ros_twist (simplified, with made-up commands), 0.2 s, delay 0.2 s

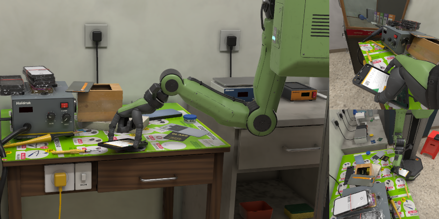R 514 -166 32, 20 33 -92, 85 -52 0, 49, tips 15 3 124, 15 89 126, 7 45 63, -10 44 55. Camera 461 1363 527, -4 -97 -25, -100 3 3

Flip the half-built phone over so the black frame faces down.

twist: {linear: {x: -0.001, y: 0.003, z: -0.035}, angular: {x: 0.00, y: 0.00, z: 0.00}}
gripper: {position: 0.034}
thumb: {thumb_x: 0.000, thumb_y: 0.000, thumb_z: 0.000}
index: {index_x: 0.000, index_y: 0.000, index_z: 0.000}
middle: {middle_x: 0.000, middle_y: 0.000, middle_z: 0.000}
ring: {ring_x: 0.000, ring_y: 0.000, ring_z: 0.000}
